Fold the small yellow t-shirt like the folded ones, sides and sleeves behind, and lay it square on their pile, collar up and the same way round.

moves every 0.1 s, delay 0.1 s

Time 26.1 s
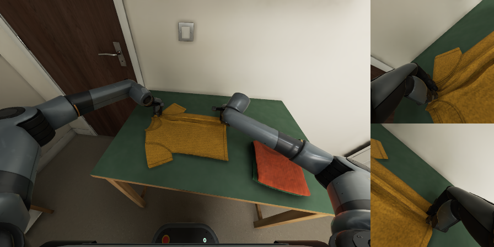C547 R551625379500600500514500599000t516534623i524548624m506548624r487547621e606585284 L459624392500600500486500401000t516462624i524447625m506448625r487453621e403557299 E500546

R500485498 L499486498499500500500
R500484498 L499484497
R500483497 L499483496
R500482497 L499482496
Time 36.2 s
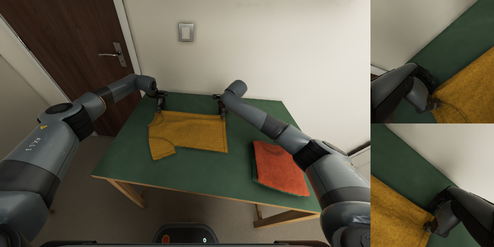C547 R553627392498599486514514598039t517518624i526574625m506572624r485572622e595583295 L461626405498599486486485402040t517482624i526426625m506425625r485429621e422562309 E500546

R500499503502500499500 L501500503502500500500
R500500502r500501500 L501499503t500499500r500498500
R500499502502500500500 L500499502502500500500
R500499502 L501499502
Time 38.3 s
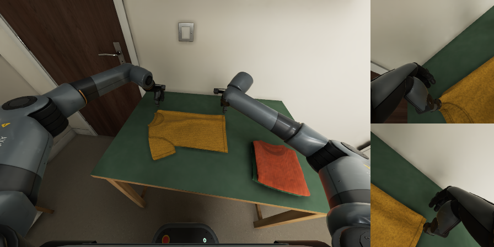C547 R552611388500600499514501599041t517518624i526576625m506575624r485576621e601579291 L461610401499600498486498401041t517482623i526425625m506424625r485424621e409553303 E500546

R495493471 L496493471501500500500
R496496473501500500500e513498486 L496496472
R496499475 L496499474
R496501475 L496500475
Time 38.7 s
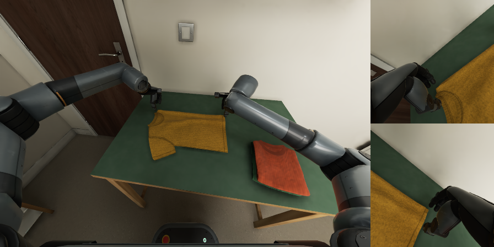C547 R551608376500600501514499599041t517518624i526576625m506575624r485576621e608580285 L459607389500600500486500401041t517482623i526425625m506424625r485424621e399549296 E500546

R496502476 L497501476
R497502476 L497502476
R496503477 L497503477
R496503479 L497503479
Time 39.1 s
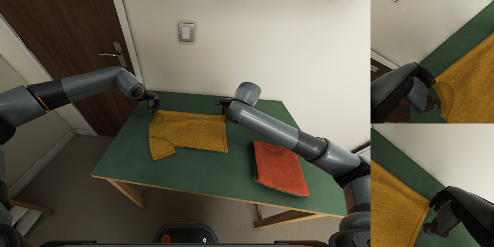C547 R549609365500600501515499599041t517518624i526576625m506575624r485576621e612580280 L458608378500600500486500401041t517482623i526425625m506424625r485424621e393547290 E500546

R497504481 L497504481
R498506483 L497505483500500500500
R498506485 L498505484
R498505487 L498505486
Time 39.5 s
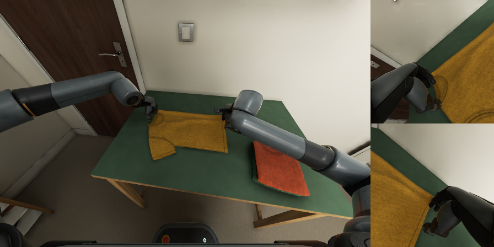C547 R548610357500600501515499599041t517518624i526576625m506575624r485576621e614581275 L456609370500600500486500401041t517482623i526425625m506424625r485424621e389546285 E500546

R498503492 L499503492
hold
hold
R500500500
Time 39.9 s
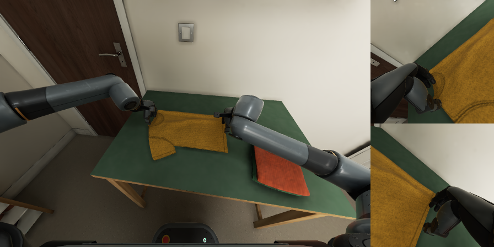C547 R548612353500600500514500599041t517518624i526576625m506575624r485576621e615582273 L456611366500600500486500401041t517482623i526425625m506424625r485424621e387546283 E500546

hold
hold
R500503498 L500503499
R499506497 L499506498
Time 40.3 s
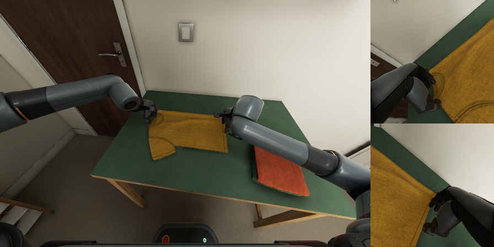C547 R547612353500600500514500599041t517518624i526576625m506575624r485576621e615582273 L456611366500600500486500401041t517482623i526425625m506424625r485424621e387546283 E500546

R498509496 L499509497
R498510495 L499510497
R498511495e502500497 L499512496
R499512496 L498513497
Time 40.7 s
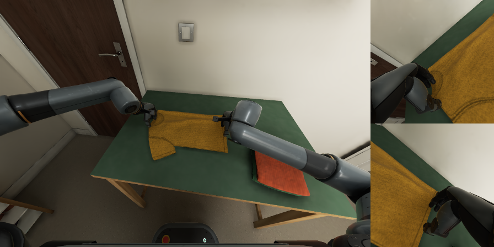C547 R547616351500600500514500599041t517518624i526576625m506575624r485576621e615583272 L455615365500600500486500401041t517482623i526425625m506424625r485424621e387547282 E500546

R499514497 L499513498500500499500
R499514497 L500513498
R500514498499499500500 L499514498
R500514499 L500513499
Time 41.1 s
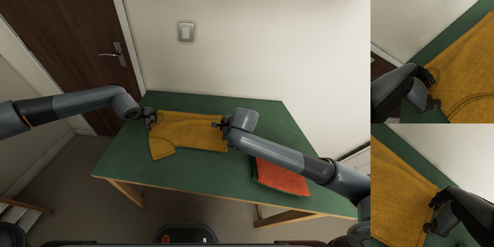C547 R546622349500600500514500599041t517518624i526576625m506575624r485576621e616584270 L455621364500600500486500401041t517482623i526425625m506424625r485424621e387549282 E500546

R500513499500500500500 L500512500
R500512499 L499511500e503501504
R500510500 L500510499
R500508500 L501507499
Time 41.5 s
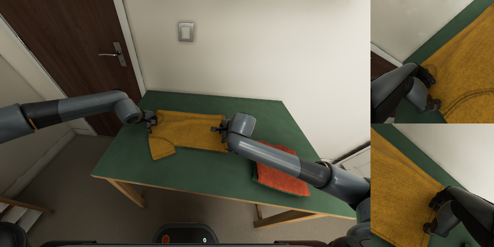C547 R546627349500600499514501599041t517518624i526576625m506575624r485576621e615586269 L455626364500600500486500401041t517482623i526425625m506424625r485424621e387550283 E500546

L500505499
hold
hold
L500499500
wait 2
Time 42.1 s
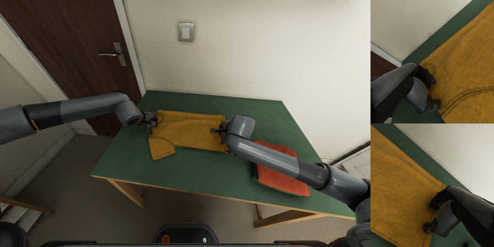C547 R546629349500600500514500599041t517518624i526576625m506575624r485576621e615587269 L455627364500600500486500401041t517482623i526425625m506424625r485424621e387551283 E500546

R500501500 L500501500
R500502500 L500502500
R500503500 L500503500
R500503500 L500503500
R500504500 L500503500
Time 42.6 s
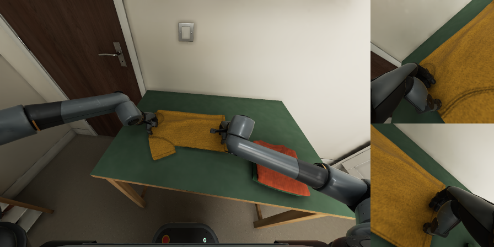C547 R546629349500600500514500599041t517518624i526576625m506575624r485576621e615587269 L455628364500600500486500401041t517482623i526425625m506424625r485424621e387551284 E500546

R500504500 L500504500
R500505499 L500504500
L500505500
Rt501501500
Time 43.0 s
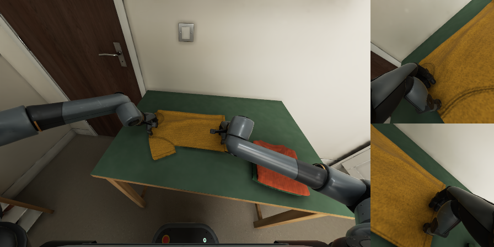C547 R546630350500600500514500599041t516518624i526576625m506575624r485576621e615588269 L455629364500600501486501401041t517482623i526425625m506425625r485424621e388551284 E500546

Ri500499500 L500504500
R500504500m500500501
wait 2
R500505501t500505500i500495500m500495500r500495500 Lt500495500i500505500m500505500r500505500
R500504502 L500504501
R500504502i500495500m500494500 L500504502m500505500
R501505502t500506500i499495500m500494500r500496500 L500504503t500495500i499505500m500505500r500504500
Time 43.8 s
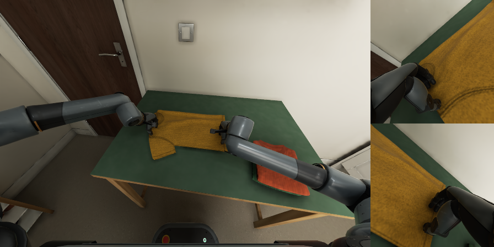C547 R546630350500600500514500599036t516519624i526572625m506572625r485572621e615588269 L455629364500600501486501401036t516480624i526427625m506428625r485429621e388552285 E500546

R501505502i499495500m500494500r500496500 L500504503i500505500m500505500r500504500
R501504503t500506500i499494500m500494500r500496500 L500504503t501495500i499505500m500505500r500504500
R501504503t501501500i499494500m500494500r500496500 L500504503t501495500i499506500m500505500r500504500
R501504503i499494500m500494500r500496500 L500504503t501494500i499506500m500505500r500504500
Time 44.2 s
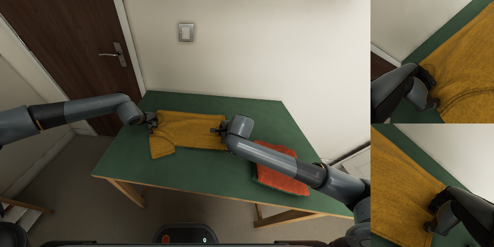C547 R547630351500600500514500599030t516521624i525568625m506566625r486568621e614588270 L455629366501600501486501401030t516478624i525431625m506432625r486433621e388552285 E500546

R500504503i499493499m500494499r500496500 L500504503t500494500i499506500m500505500r500504500
R500505503i499493499m500494499r500496500 Lt500494500i499507500m500506500r500504500
R500504503i499493500m500494500r500496500 L500504502t500494500i499507500m500506500r500504500
R501504503r500496500 L499505503t500493500i499508499m500506500r500504500
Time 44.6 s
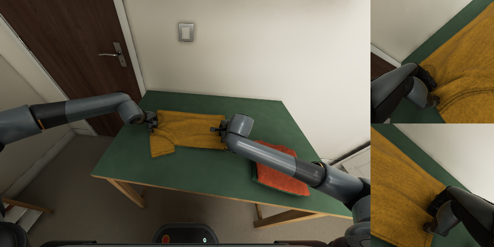C547 R547630352500600500514500599025t516518624i525561625m506558624r486562621e614588270 L456629367501600501486501401018t517472624i525437626m506439625r486438621e389552286 E500546

R501504503i499494500m500495500r500496500 L499505503t500493500i499509499m500506500r500504500
R501504502i499493499m500494499r500496500 L499504502t500493500i499509499m500506500r500505500
R501505503i499493499r500496500 L499504502t500491499i499508499m500506499r500505500
R501504503i499493499m500495500r500496500 L500504503t500491499i499508498m500506499r500505500
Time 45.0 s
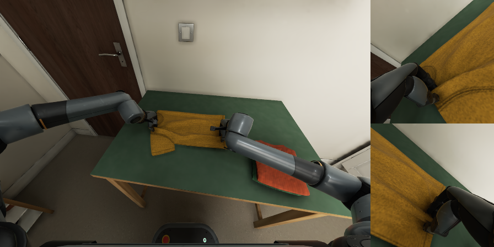C547 R547630353500600500514500599018t517518624i524554625m506552624r486557621e614588271 L456628368501600501486501401005t517467625i524446626m506446625r487443621e389552286 E500546

R500504502i499494499m500496500r500495500 L500504503t500495498i500504499m500502499r501506500
Rt501519497i500494498m500498499r501492500 Lt502484495i499508497m500504498r501507500
Rt502531493i499489495m500496497 Lt503473490i499513495m500507497
Rt504537488i499486493m500494496 Lt505466485i499518492m500509495
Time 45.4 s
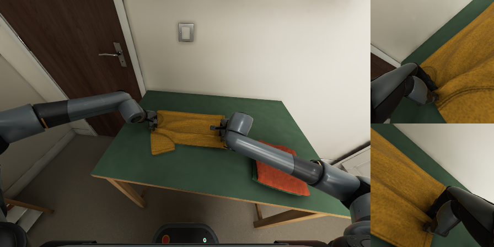C547 R547630354500600500514500599012t516520624i524548624m506548624r487552621e613588271 L456629368500600500486500401001t516466625i524449625m506448625r487449621e389552287 E500546

R501504501m500494497
R501504501t503526490i499486494m500493497
Rt503526490
Rt503527490i499485493m500492497
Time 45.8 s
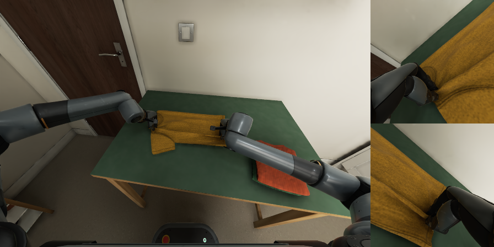C547 R547630354500600500514500599000t517532623i523547624m506547623r487548621e613588271 L456629368500600500486500401000t516465624i524450625m506448625r487453621e390552287 E500546

Rt503529490
Rt503529489
hold
R501502501t504529489 L499502502
R501499501 L499498502499501501500
R501495501 L499494502
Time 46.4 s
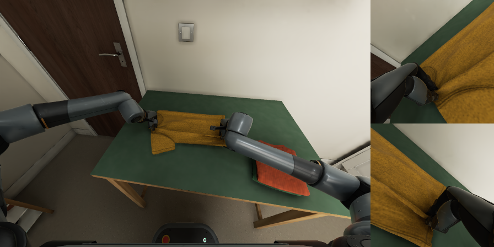C547 R547630354500600500514500599000t517532623i523546624m506546624r487548621e613588271 L456629368500600500486500401000t516465624i524450625m506448625r487453621e390552287 E500546

R500491501 L500490501
R500488501t504529488 L500487501
R500487501 L500486501
R500487502 L500485502
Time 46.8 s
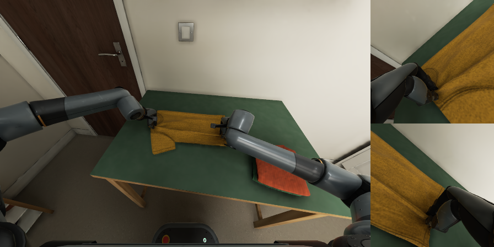C547 R547626354500600500514500599000t517532623i523547624m506546624r487548621e614587271 L456625368500600499485499401000t516465624i524450625m506448625r487453621e389551286 E500546

R500487502 L500485503
R501485503 L500484504
R501485504 L501483504
R500485505 L501483505
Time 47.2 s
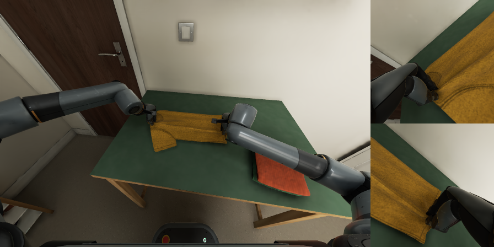C547 R547621355500600500514500599000t517532623i523547624m506546624r487548621e614585273 L456618370500600499485499401000t516465624i524450625m506448625r487453621e389548286 E500546

R501484505 L501483506
R501484506 L501483507
R501485507 L501483508
R501485508 L501484509
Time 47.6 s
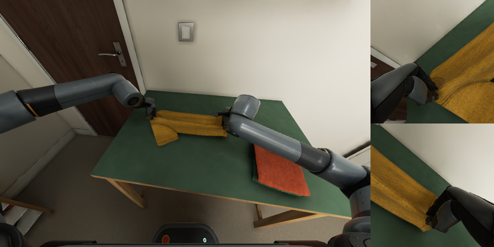C547 R548614357500600500514500599000t517532623i523547624m506546624r487548621e613583275 L456611372500600499485499401000t516465624i524450625m506448625r487453621e390546286 E500546

R501485508 L502484510
R501486509e498492508 L502485511
R502487510 L502485512
R502487510 L502485513
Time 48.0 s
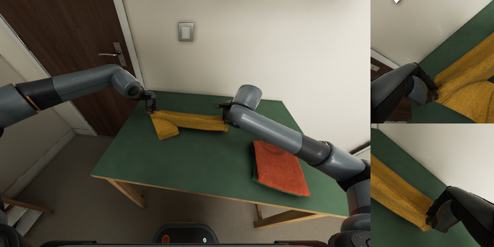C547 R548608361500600500514500599000t517532623i523547624m506546624r487548621e612580279 L457604376500600499485499401000t516465624i524450625m506448625r487453621e392545288 E500546

R502488511 L502486513
R502488512 L501488514
R502489511 L502489514
R502490511 L502490514501499500500
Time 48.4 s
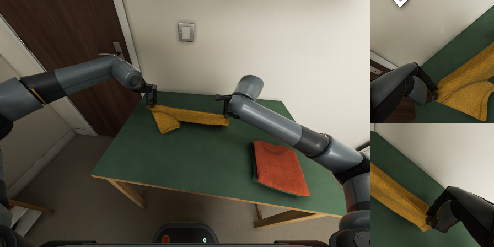C547 R549603366500600499514500599000t517532623i523547624m506546624r487548621e611578282 L458598382500600499485499401000t516465624i524450625m506448625r487453621e395544292 E500546

R502492511 L502491514
R501492512 L502492514
R502493511 L502493513
R502493511 L502493513
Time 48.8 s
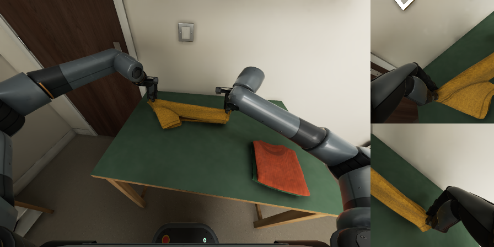C547 R549599371500600499514500599000t517532623i523547624m506546624r487548621e609577286 L458594388500600500486500401000t516464624i524450625m506448625r487453621e398544295 E500546

R502494510 L502494512
R501495509 L502495512
R501496508 L501496511
R501497508 L501497510
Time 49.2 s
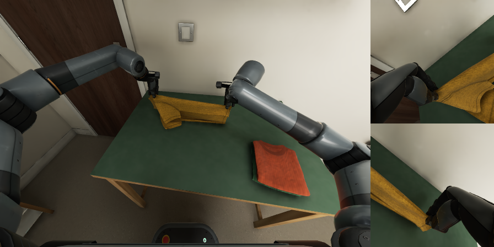C547 R550596376500600500514500599000t517532623i523547624m506546624r487548621e606575289 L459591395500600500486500401000t516464624i524450625m506448625r487453621e403545299 E500546

R501497508 L501497509
R501497505 L501498506
R501498502
L500500500
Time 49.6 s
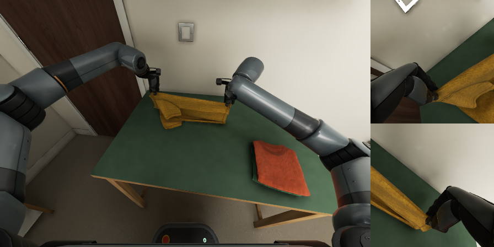C547 R550595379500600500514500599000t517532623i523547624m506546624r487548621e605575290 L460590398500600500486500401000t516464624i524450625m506448625r487453621e405545300 E500546

hold
hold
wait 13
R500500501501500500500 L500499502501500500500
R500499502503500500500 L501498504502500500500
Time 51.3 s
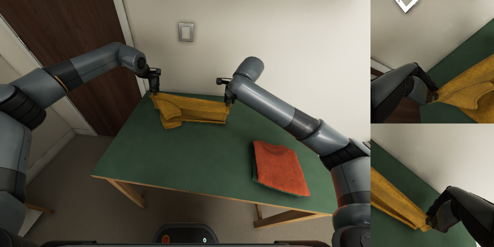C547 R551595379500600500514500599000t517532623i523547624m506546624r487548621e605575290 L460591398500600500486500401000t516464624i524450625m506448625r487453621e405545300 E500546

R500499503504500499500 L501498504503500500500
R501499503504500499500 L501498504504500499500
R501499504504500500500 L501498505505500499500
R501499504505500500500 L501498506505500499500
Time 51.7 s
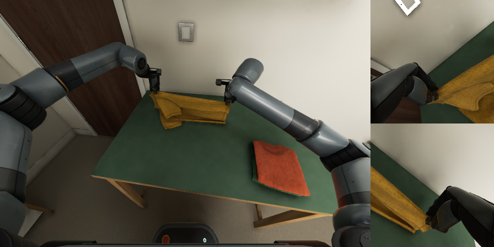C547 R551594380501600505514495599000t517532623i523547624m506546624r487548621e606575289 L460590400500600504486504401000t516464624i524449625m506448625r487453621e405545300 E500546

R501498505506500499500 L501498507505500499500
R501499505506500499500 L502498507506501499500
R500499505506500499500 L502498507506501499500
R501499505506500499500 L501498507506500499500
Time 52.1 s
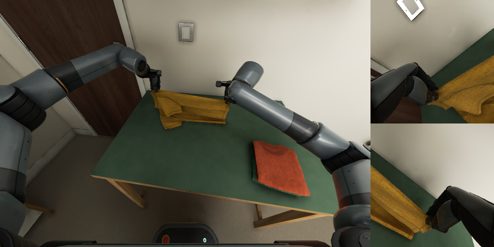C547 R551594383502599513514487598000t517532623i523547624m506546624r487548621e606576288 L461589403502599512485512402000t516464624i524449625m506448625r487453621e405545300 E500546

R501498505506500499500 L501497507506500499500
R501499505505501499500 L501498507506500499500
R501499505505500499500 L501498507505500499500
R501499505505500499500 L501498507505500500500
